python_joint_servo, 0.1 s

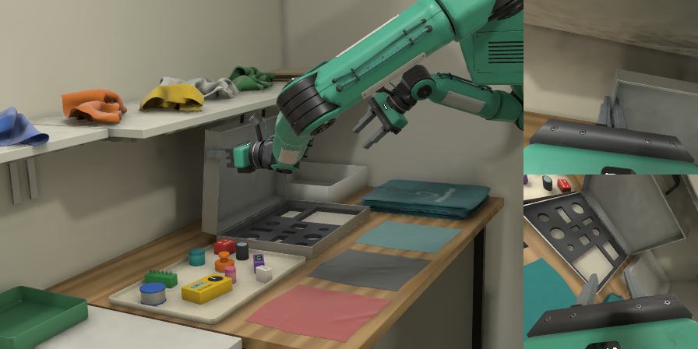R joints -10 36 -27 138 -5 -76 -12, 436 -233 249, 72 -2 -70, 58 -54 61, 49. L joints 57 20 -98 77 -40 -60 116, 755 41 246, 99 -13 -4, -13 -99 0, 4. Torso joints 842. Base. Camera -28 1687 585, 36 -91 -21, -93 -36 -4
right.servo_j([-0.181, 0.629, -0.463, 2.414, -0.096, -1.321, -0.216])
right.gripper.move(0.049)
left.servo_j([1.001, 0.341, -1.707, 1.342, -0.691, -1.050, 2.026])
left.gripper.move(0.004)
torso.move(0.842)
base.move(0.000, 0.000, 0.000)

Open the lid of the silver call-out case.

right.servo_j([-0.181, 0.630, -0.462, 2.415, -0.094, -1.322, -0.216])
left.servo_j([1.005, 0.323, -1.700, 1.300, -0.700, -1.029, 2.045])
